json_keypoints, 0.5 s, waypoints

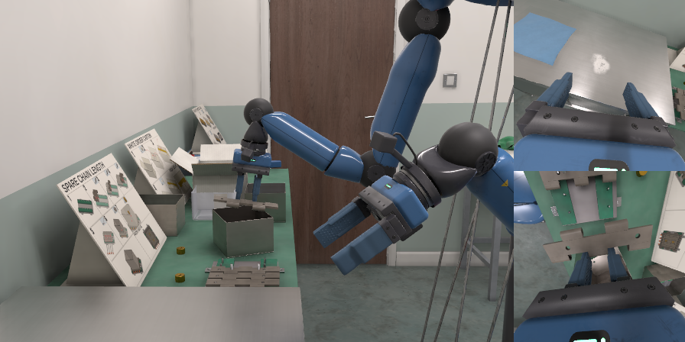R 469 -381 172, 15 -7 -99, 97 -20 16, 31. L 485 288 266, 81 -9 -57, -11 -99 0, 94. Base. Camera 739 944 512, -22 -96 -19, -97 22 -1
{"right": {"points": [452.0, -372.4, 290.3, 444.7, -376.0, 167.9, 494.3, -386.0, 176.0]}, "left": {"points": [387.1, 298.4, 334.7, 478.6, 231.1, 265.9, 490.8, 344.4, 265.7]}, "base": [0.0, 0.0, 0.000]}

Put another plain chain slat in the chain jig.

{"right": {"points": [485.0, -312.0, 197.9, 475.7, -310.1, 77.8, 495.2, -315.3, 77.9]}, "left": {"points": [387.5, 297.9, 334.7, 479.0, 230.5, 265.9, 491.2, 343.8, 265.6]}, "base": [0.0, 0.1, 0.000]}
